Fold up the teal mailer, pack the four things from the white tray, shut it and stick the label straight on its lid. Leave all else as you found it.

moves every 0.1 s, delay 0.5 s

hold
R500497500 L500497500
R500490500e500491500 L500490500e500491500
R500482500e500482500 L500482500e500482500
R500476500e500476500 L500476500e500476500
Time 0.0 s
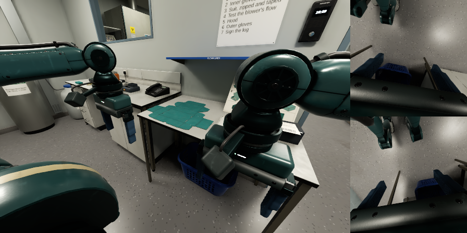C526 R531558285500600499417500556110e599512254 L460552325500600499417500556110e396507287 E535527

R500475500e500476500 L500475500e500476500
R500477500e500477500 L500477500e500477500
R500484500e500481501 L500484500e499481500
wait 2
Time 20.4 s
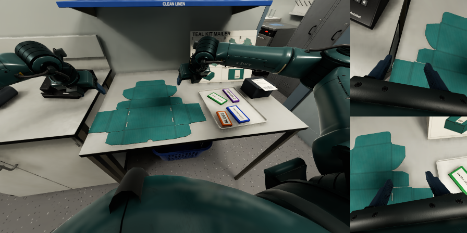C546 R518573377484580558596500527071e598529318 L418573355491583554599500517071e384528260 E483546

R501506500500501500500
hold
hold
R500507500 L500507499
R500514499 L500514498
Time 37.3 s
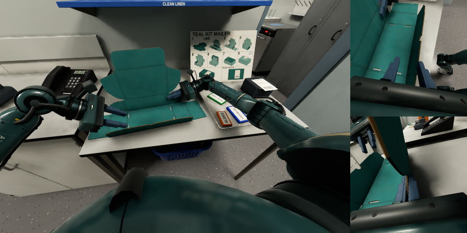C545 R493588370407523473472501596002e580566319 L457577324565569533527520406040e385569247 E483546

L468509536496501496500
L477512537498501497500
L485512532500501498500
L493509519500501499500
hold
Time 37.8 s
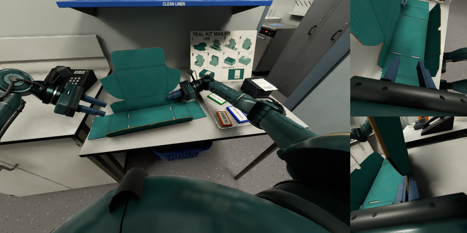C546 R493588370407523473472501596002e580566319 L436576335569568525529507404040e386565253 E483546

hold
L502502501
L511510504
L522518507
L528523509
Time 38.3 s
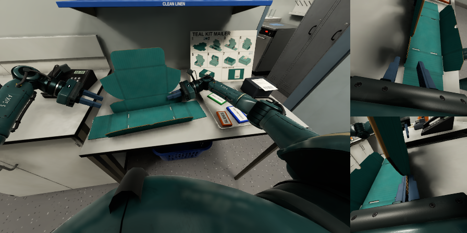C546 R493588370407523473472501596002e580566319 L423581351574564520526500403040e394559267 E483546

L526522508500498501500
L520515500499490503500
L515506490497481506500
L512501482496475507500e478513465
L513500480496472508500e481509467
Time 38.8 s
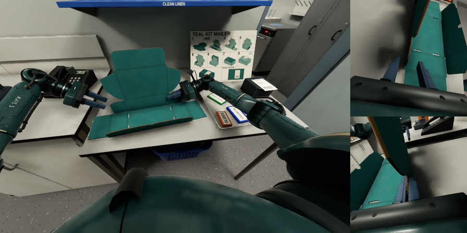C545 R493588370407523473472501596002e580566319 L428585353574565520526500403040e396561268 E483546

L514500484496470507500
L515499492496469504500
L515499497496469502500
L514500498496470502500
L514499499496471502500
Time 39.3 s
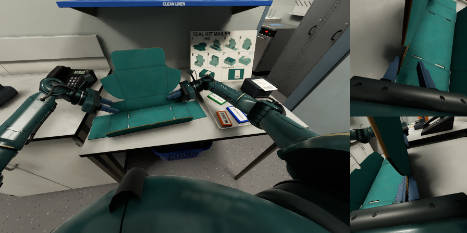C545 R493588370407523473472501596002e580566319 L438591351562571533547500412040e393568260 E483546

L514499500496473502500
L514498502496475501500
L514498502496476500500
L518498506497476500500
L524498511499476500500
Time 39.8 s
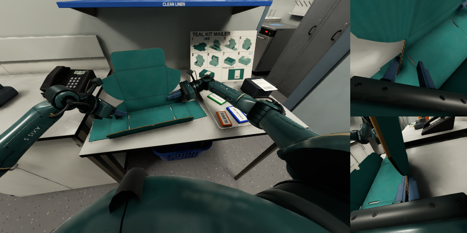C545 R493588370407523472472501596002e579566319 L445591347532578554586500449040e390570255 E483546

L525498519500479500500
L520499526500483500500e531490530
L508493517499490500500e516484521
L495482498498496500500e496482508
L488475482497499499500e482479499
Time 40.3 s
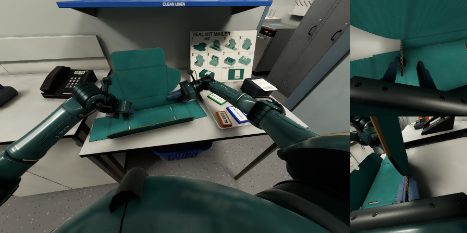C546 R493588370407523473472501596002e579566319 L451590347507582557599500488040e400572266 E483546

L486473477496500499500e480479497
L485479472495499499500e478480493
L484489464495498499500e475485487
L483496459495496499500e472485482
L482498457495496499500e473485480
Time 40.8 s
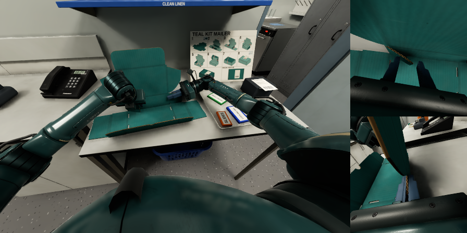C546 R493588370407524473473501596002e580566319 L459588355490582556599501517040e410567277 E483546

L482497457495496499500e472480478
L483498456494496499500e471476476
L485501459e475481475
L488507463499499500500e480494474
L490511465501499500500
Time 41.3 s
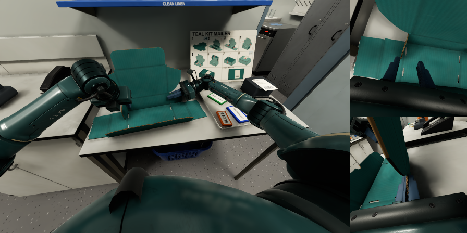C546 R493588370407524473473501596002e580566319 L452577340490586550598500519040e398557272 E483546

L490512466501500501500
L490517478501500501500
L491527495
L492535507
L492536510
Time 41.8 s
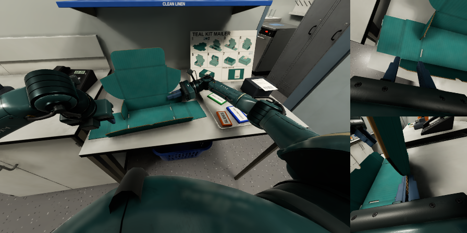C545 R493588370407524473473501596002e580566319 L443577317488589544597500525040e385549259 E483546

L493527521496500499500
L493513537491500497500
L499502545487500496500
L509497541485500496500
L521495532488500497500
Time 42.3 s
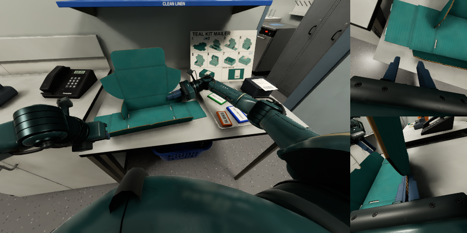C546 R493588370407524473473501596002e580566319 L438589309488588545597500526040e380554248 E483546

L529494524493500498500
L532494512499500499500
L532494499504500501500
L512496493506500502500e499498500
L480500495505500501500e483496483
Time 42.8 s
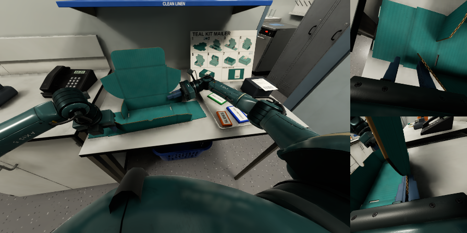C545 R493588371407524473473501596002e580566319 L437596326492595529597501526040e386556259 E483546

L464502491505499501500
L470501481507500501500
L480499474508500502500
L481499472509500503500
R500499501499500501500 L483500475511505502500
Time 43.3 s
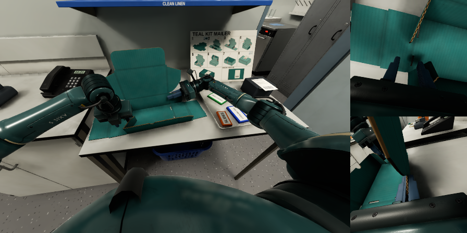C546 R493588370407524473472501596002e579566319 L450593330492596528597501525040e395555270 E483546

R500494502497500502500 L485500478513514502500e478500449
R501490502496500503500 L487500480514520502500
R501487502496500503500 L488500481515522502500
R501488502495500503500 L489503484516521500500
R501489503495500503500 L490507490516519498500
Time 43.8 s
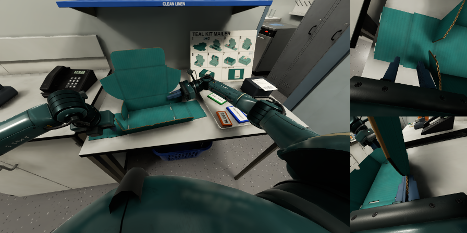C546 R493588370407524473472501596002e580566319 L436593321489591540597500526040e383554254 E483546

R501490503495500503500 L490510494515518497500
R501489502495500504500 L489510495515518497500
R501492501 L491507496512514497500
R500496501499500502500 L496503498506507498500
hold
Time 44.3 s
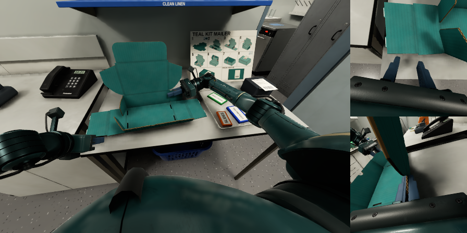C546 R494583371406519471472507596002e578565320 L429593310504577563600500494040e373550223 E483546

L501500500500500500500
hold
hold
L499500503500499500500
L493500517501495499500
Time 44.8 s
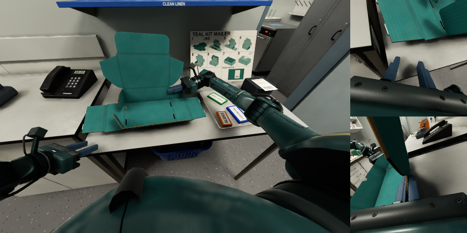C545 R494579372406513470471513595002e577564321 L425597308524562575595500469040e372542205 E483546

L487499532502491499500
R500500500 L486499537502488500500
L487496533501487500500
L486482519500490500500
R500501500500500500500 L486468506500494500500
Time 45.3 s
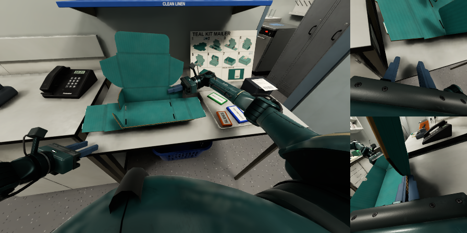C546 R494579372406513470471513595002e577564321 L425598308524562575595500469040e372543205 E483546

R499509499500500497500 L497467500499497501500
R497518499500499493500 L510474502498497499500e499496511
R497523499501499491500 L522481505495490491500e501503526
R496520498502499492500 L526485505493485485500e503509532
R498513499 L519492503495488488500
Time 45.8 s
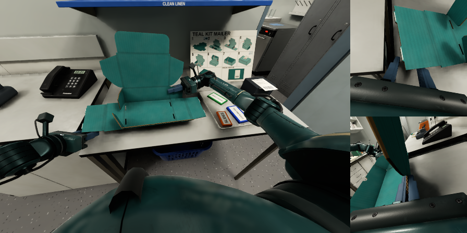C546 R494579372406513470471513595002e577564321 L419596322511560579599500486040e373550216 E483546

hold
L501500500
hold
L501500500499498498540
L505499500497489490540
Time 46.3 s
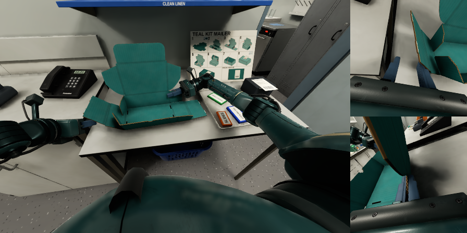C546 R493587372407522470473515595002e576565321 L423582324506565576599489502040e373549224 E483546

L511497500495480481540
L514496499493475476540
L514496499493473476540
L517498497494474480500
L521500495494476483500
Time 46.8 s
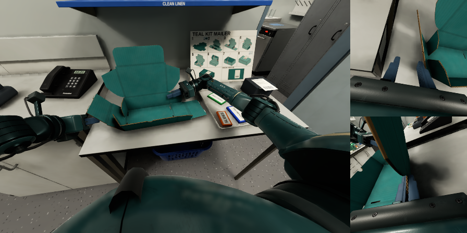C545 R493588372407522470473515595002e575565321 L425581324505566575598484507042e373550226 E483546

L523501493494477485500e514510532
L523501493494477486500
L523501493495477486500
L524501493495476486500
R500501499502500499500 L528501497496476486500
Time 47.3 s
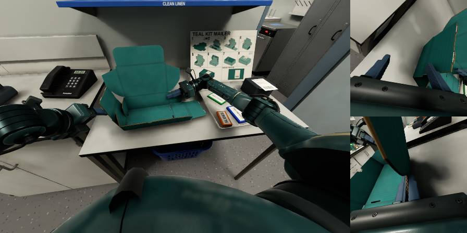C545 R493588372407523470473515595002e575565321 L432579324501573569575454548087e376555237 E483546

R500501498504500500500 L532501502498476487500
R501501498505500501500 L535501504500476488500e532504538
R500501498505500501500 L534502507500478489500e531499535
R500501498506500501500 L520502518500485493500e522497524
R500501498506500502500 L505503529500493497500
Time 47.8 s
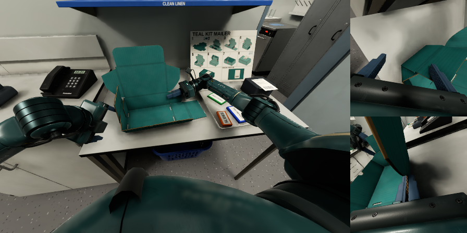C545 R493588372407523470473515595002e575565321 L442580320494579561540446574100e385562253 E483546

R500501498506500502500 L496503535501498499500
R500501498505501501500 L496502535501499499500
R499501499503500501500 L497501523
hold
L499501502501501500500
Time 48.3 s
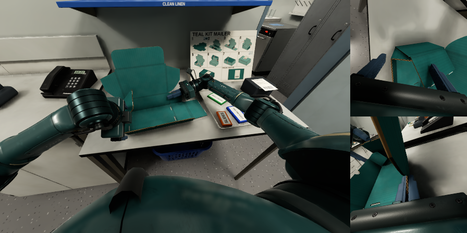C545 R493588371407524471472508596002e577565320 L459580323487583555493444582100e400564270 E483546

L500501501
hold
L501502501499500500500
L506508503494500499500
L511514505489501497500
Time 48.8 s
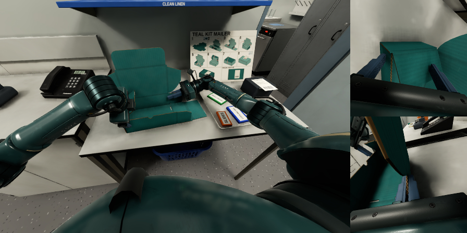C545 R493588371407524473473501596002e580566319 L457581336486582555489443582100e402563273 E483546

L509518506485503497500
L503518504484506499500
L497515498487513503500
L494511492492519506500
L492510488494523507500
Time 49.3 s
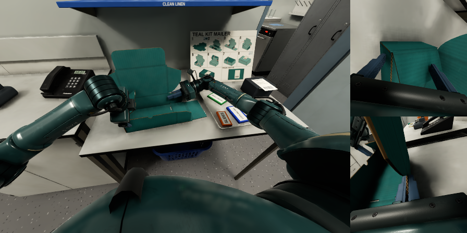C545 R493588371407524473473501596002e580566319 L457581336486582555489444582100e403563274 E483546

L491509487494524508500
R500501500 L491508490495523508500
L490506494498523509500
L489505496499523509500
L489504497499524509500
